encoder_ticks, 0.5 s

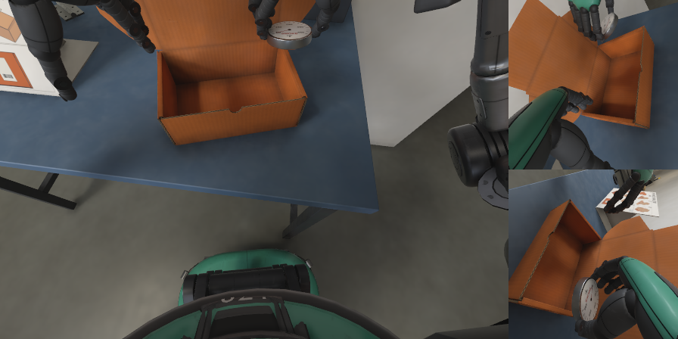R joints 67 33 -26 122 68 -97 -30, 504 -96 166, 41 -10 -91, 16 99 -4, 62, tips 16 10 124, 22 88 126, 4 84 125, -12 81 122, -28 82 110. L joints 63 46 -18 138 70 -106 16, 428 155 173, 11 12 -99, -74 67 0, 96, tips 15 12 123, 21 -106 124, 4 -106 126, -13 -107 122, -27 -103 103. Torso joints 143. Base. Head -5 50. Camera 183 -7 356, 42 -6 -91, -8 -100 2
2810,2429,1748,3434,2820,943,1707,62,16,10,124,22,88,126,4,84,125,-12,81,122,-28,82,110,2765,2568,1846,3614,2846,841,2230,96,15,12,123,21,-106,124,4,-106,126,-13,-107,122,-27,-103,103,143,0,0,2048,1991,2618

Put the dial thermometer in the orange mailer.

2748,2376,1632,3423,2693,1059,1719,47,17,38,120,20,68,124,5,77,124,-12,80,122,-28,82,110,2764,2568,1846,3614,2847,841,2230,96,15,12,123,21,-105,124,4,-106,125,-13,-107,122,-28,-105,103,143,0,0,2048,1992,2618
